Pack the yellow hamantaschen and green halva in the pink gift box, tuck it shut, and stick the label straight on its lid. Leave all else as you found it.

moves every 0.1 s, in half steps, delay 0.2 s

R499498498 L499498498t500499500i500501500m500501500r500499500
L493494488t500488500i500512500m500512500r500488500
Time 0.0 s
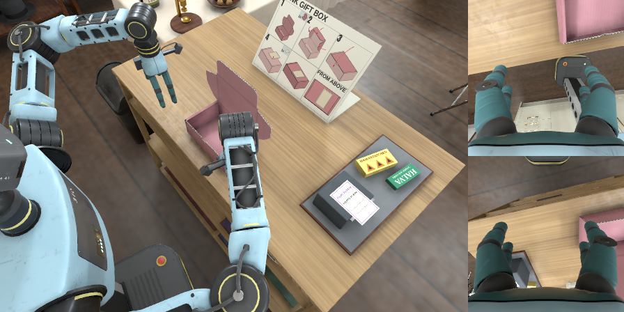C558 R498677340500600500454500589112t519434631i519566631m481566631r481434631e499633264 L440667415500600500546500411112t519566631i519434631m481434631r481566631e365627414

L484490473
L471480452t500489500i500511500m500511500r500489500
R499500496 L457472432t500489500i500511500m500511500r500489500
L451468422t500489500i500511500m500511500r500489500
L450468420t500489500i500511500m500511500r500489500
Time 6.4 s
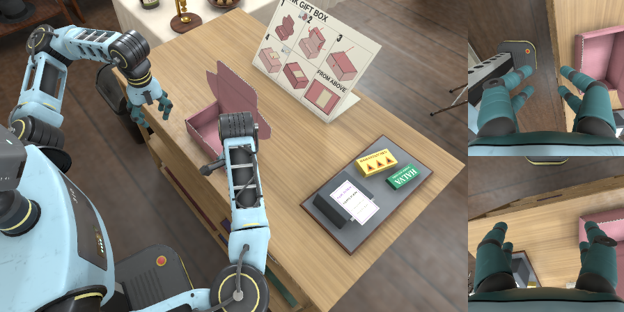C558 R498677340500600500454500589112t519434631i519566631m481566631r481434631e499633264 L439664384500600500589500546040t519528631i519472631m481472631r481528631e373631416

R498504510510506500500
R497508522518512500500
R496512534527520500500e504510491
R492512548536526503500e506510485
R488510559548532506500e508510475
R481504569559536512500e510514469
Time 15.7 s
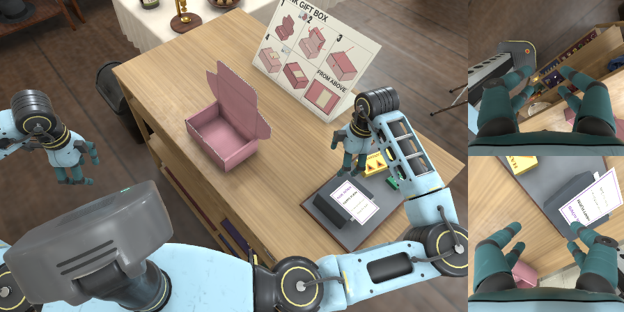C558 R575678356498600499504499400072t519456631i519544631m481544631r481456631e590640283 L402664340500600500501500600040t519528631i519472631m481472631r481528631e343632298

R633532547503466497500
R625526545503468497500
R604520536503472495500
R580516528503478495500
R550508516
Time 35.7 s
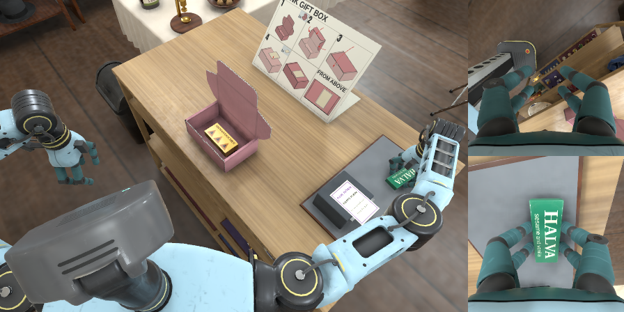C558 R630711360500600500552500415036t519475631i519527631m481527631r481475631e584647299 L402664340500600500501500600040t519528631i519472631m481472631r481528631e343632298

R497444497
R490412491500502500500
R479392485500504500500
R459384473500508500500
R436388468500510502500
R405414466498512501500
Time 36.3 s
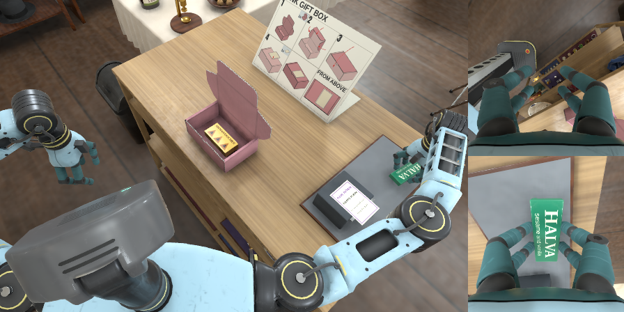C558 R629700359500600500551500414036t519475631i519527631m481527631r481475631e586644295 L402664340500600500501500600040t519528631i519472631m481472631r481528631e343632298

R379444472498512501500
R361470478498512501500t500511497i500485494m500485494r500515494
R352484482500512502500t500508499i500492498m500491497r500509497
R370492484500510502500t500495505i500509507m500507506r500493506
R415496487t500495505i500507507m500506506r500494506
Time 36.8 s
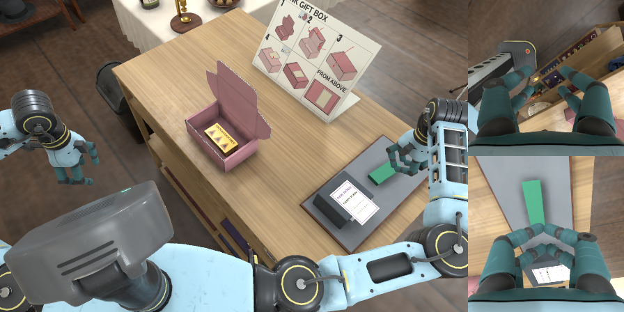C558 R611684354501600500545500411000t519491626i519504624m481506625r481494625e590642281 L402664340500600500501500600040t519528631i519472631m481472631r481528631e343632298

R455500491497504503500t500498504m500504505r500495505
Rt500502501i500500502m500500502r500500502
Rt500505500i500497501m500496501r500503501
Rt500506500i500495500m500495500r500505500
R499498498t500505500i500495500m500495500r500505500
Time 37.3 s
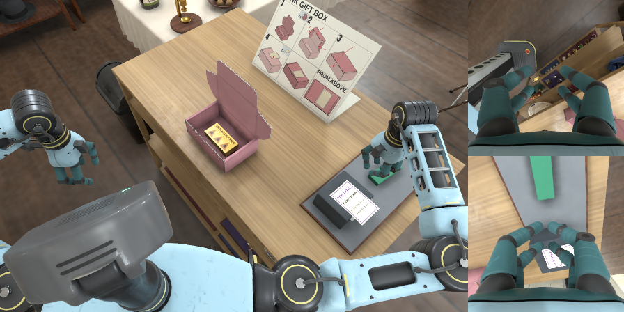C558 R595683353501600500540500409005t519489631i519510631m481511631r481489631e591642277 L402664340500600500501500600040t519528631i519472631m481472631r481528631e343632298

R500498498t500491500i500510500m500509500r500491500
R508502502500498500500t500477500i500522500m500522500r500478500
R517504508t500472500i500528500m500528500r500472500
R526508513500494498500
R535510517500494498500t500490499
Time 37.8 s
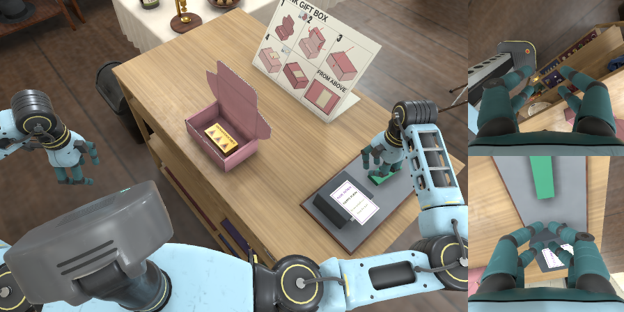C558 R595683353500600499541499409014t519484632i519515632m481515632r481485632e591642278 L402664340500600500501500600040t519528631i519472631m481472631r481528631e343632298

R544514521502492500500m500505499
R550516525502490500500
R553518527502490500500
R553518527500490498500
R551516525500490498500
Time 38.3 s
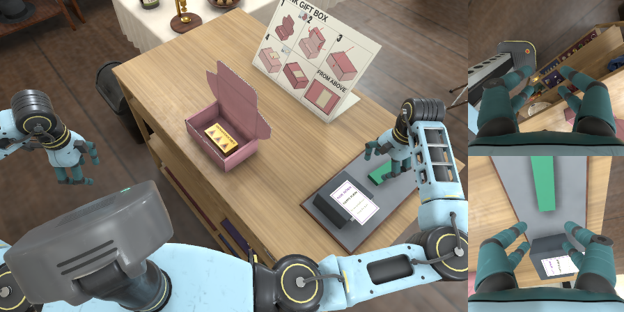C558 R602686356499600499545500410055t519464631i519535631m481536631r481464631e590642282 L402664340500600500501500600040t519528631i519472631m481472631r481528631e343632298

R546514522
R541512518502494499500
R534510514502494499500
R526508513
R518506509500496498500
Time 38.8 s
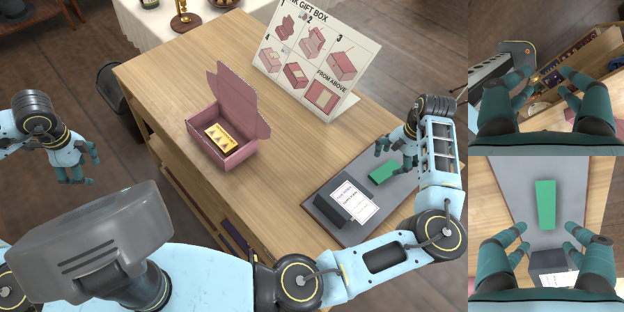C558 R612689362499600499550500413055t519464631i519536631m481536631r481464631e588642290 L402664340500600500501500600040t519528631i519472631m481472631r481528631e343632298

hold
R506500501
hold
hold
hold
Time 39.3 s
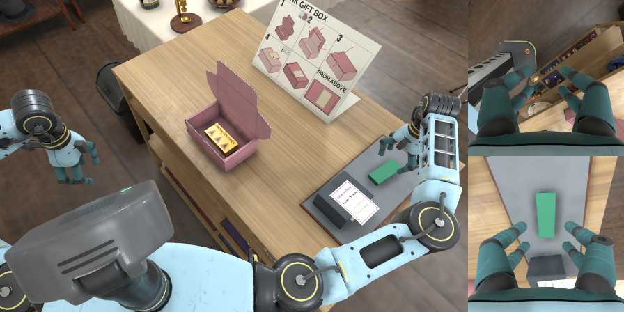C558 R616691364500600500552500415055t519464631i519536631m481536631r481464631e587642293 L402664340500600500501500600040t519528631i519472631m481472631r481528631e343632298

R500516500
R502538500502498500500
R502558500
R504570501
R502570500500498498500
R500566498
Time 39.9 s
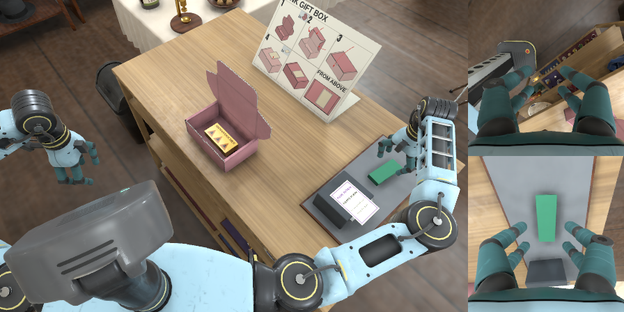C558 R617695364500600500553500415055t519464631i519536631m481536631r481464631e587643294 L402664340500600500501500600040t519528631i519472631m481472631r481528631e343632298

R500556498
R499546496
R499530498
R499516498
hold
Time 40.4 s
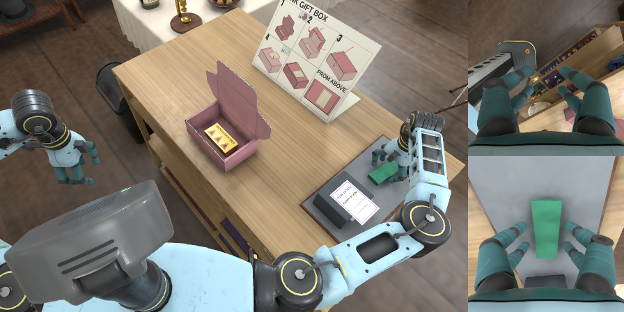C558 R617708365500600500553500415055t519464631i519536631m481536631r481464631e586647295 L402664340500600500501500600040t519528631i519472631m481472631r481528631e343632298

hold
hold
hold
Rt500505500i500495500m500495500r500505500
hold
Rt500505500m500495500
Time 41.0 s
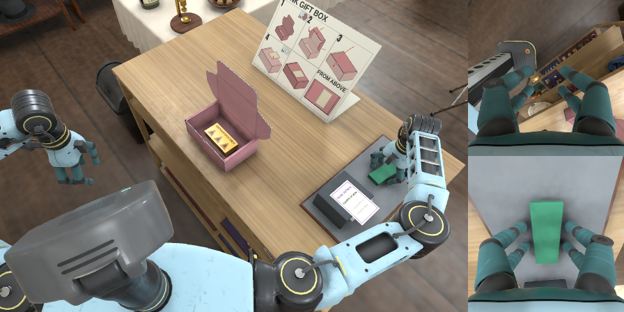C558 R617711364500600500553500415055t519464631i519536631m481536631r481464631e586647295 L402664340500600500501500600040t519528631i519472631m481472631r481528631e343632298

Rt500505500i500495499m500495500r500505499
Rt500505500i500494499m500495500r500505499
Rt500505500i500495500m500495500r500505500
Rt500505500i500495500m500495500r500505500
Rt500499500i500501500m500501500r500504500
